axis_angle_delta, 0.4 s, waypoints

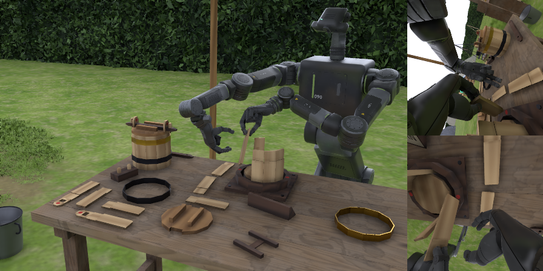R 506 -233 137, -88 42 -24, 23 -7 -97, 54, tips 16 12 125, 24 81 125, 6 81 125, -10 40 66, -22 39 59. L 475 -165 178, 65 11 -75, -50 80 -32, 4, tips 15 -37 124, 24 -56 125, 7 -56 125, -10 -43 56, -22 -42 51. Base. Camera 1741 614 638, -75 -59 -31, -62 78 0

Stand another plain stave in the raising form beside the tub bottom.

right position: 0.7 0.0 -0.1; rotation: 0.28 -0.52 0.80 18.2; gripper: 5.4; thumb: 0.0 0.0 0.0; index: 0.0 0.0 0.0; middle: 0.0 0.0 0.0; ring: 0.0 0.0 -0.1; little: 0.0 0.0 0.0
left position: 3.0 0.7 1.1; rotation: -0.54 0.68 0.50 7.3; gripper: 0.0; thumb: 0.2 -1.1 -0.3; index: -0.1 0.5 -0.1; middle: -0.1 0.7 -0.3; ring: 0.0 0.1 0.0; little: 0.1 0.1 0.1
base: 0.0 0.0 0.0
